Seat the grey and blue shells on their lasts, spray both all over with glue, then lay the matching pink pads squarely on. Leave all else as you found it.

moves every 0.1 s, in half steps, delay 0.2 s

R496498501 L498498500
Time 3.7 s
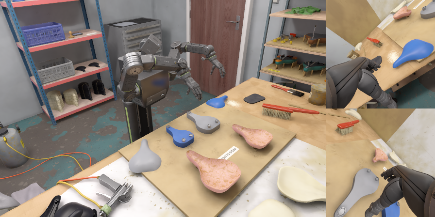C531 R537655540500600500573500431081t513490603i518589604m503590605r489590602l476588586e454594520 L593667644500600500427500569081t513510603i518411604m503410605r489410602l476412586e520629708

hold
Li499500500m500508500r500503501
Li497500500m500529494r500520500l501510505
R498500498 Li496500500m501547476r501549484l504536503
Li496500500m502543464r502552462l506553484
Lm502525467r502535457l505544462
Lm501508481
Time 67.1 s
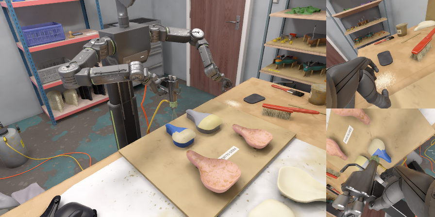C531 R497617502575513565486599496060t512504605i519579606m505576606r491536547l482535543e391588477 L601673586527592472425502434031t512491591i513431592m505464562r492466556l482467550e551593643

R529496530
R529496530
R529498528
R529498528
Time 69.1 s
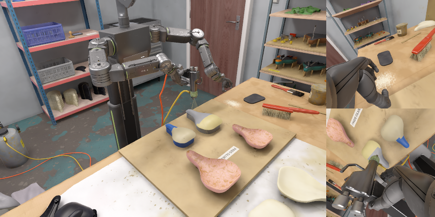C531 R526617527575513565486599496060t512504605i519579606m505576606r491536547l482535543e425588478 L601673586527592472425502434031t512491591i513431592m505464562r492466556l482467550e551593643

R529496530
R527496530
R527498528
R527498528
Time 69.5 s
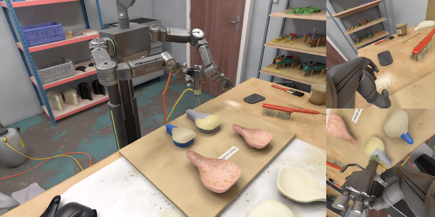C531 R532617532575513565486599496060t512504605i519579606m505576606r491536547l482535543e431588481 L601673586527592472425502434031t512491591i513431592m505464562r492466556l482467550e551593643

R527498528
R527496528
R527496528
R527496528
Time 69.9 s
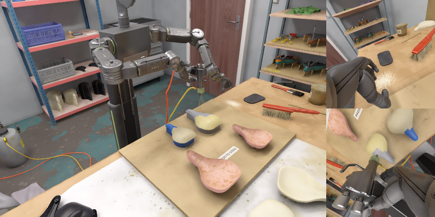C531 R537617537575513565486599496060t512504605i519579606m505576606r491536547l482535543e437588483 L601673586527592472425502434031t512491591i513431592m505464562r492466556l482467550e551593643

R527498528
R527498528e534496521
R527496528e536494522
R527496528e534496523
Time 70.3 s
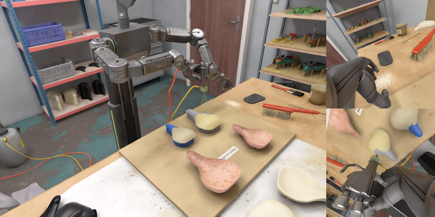C531 R542617541575513565486599496060t512504605i519579606m505576606r491536547l482535543e443588486 L601673586527592472425502434031t512491591i513431592m505464562r492466556l482467550e551593643

R527496528e532498523
R527496528e533502525
R527496528e535498527
R527496528
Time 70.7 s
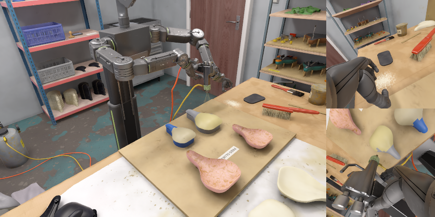C531 R547617546575513565486599496060t512504605i519579606m505576606r491536547l482535543e448588490 L601673586527592472425502434031t512491591i513431592m505464562r492466556l482467550e551593643

R523498527
R518496525
R511496518
hold
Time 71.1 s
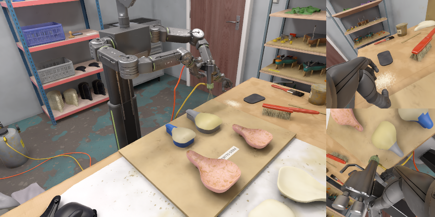C531 R552617550575513565486599496060t512504605i519579606m505576606r491536547l482535543e454587494 L601673586527592472425502434031t512491591i513431592m505464562r492466556l482467550e551593643

hold
hold
hold
hold
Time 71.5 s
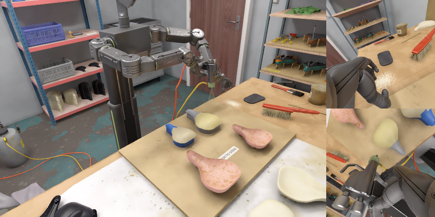C531 R554617552575513565486599495060t512504605i519579606m505576606r491536547l482535543e456587496 L602673586527592472425502434031t512491591i513431592m505464562r492466556l482467550e551593643

hold
R494498499
hold
hold
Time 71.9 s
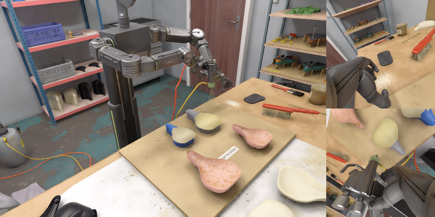C531 R554617552575513565486599496060t512504605i519579606m505576606r491536547l482535543e456587496 L601673586527592472425502434031t512491591i513431592m505464562r492466556l482467550e551593643

hold
R496496501
hold
hold
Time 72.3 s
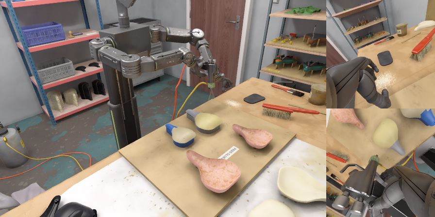C531 R554617552575513565486599496060t512504605i519579606m505576606r491536547l482535543e456587495 L601673586527592472425502434031t512491591i513431592m505464562r492466556l482467550e551593643

hold
R493496507
R488496514
R479496522
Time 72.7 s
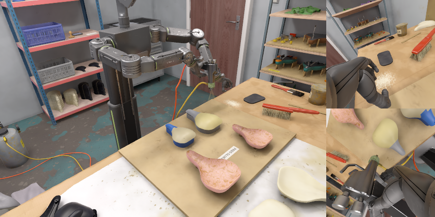C531 R554617552575513565486599496060t512504605i519579606m505576606r491536547l482535543e456587495 L602673586527592472425502434031t512491591i513431592m505464562r492466556l482467550e551593643

R470496527e495462493
R460496527502498500500e497390496 Le501498496
R455496520502500500500e494360503
R452498514e492360512
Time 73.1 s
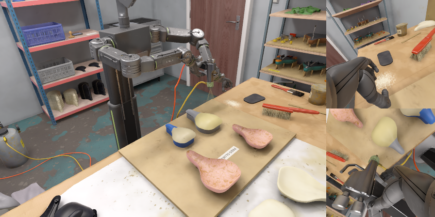C531 R552617555575513565486599496060t512504605i519579606m505576606r491536547l482535543e455586495 L602673586527592472425502434031t512491591i513431592m505464562r492466556l482467550e551593643

R451498510e493386519
R449498512e494404523
R450498514e492420524
R451498512e491436522
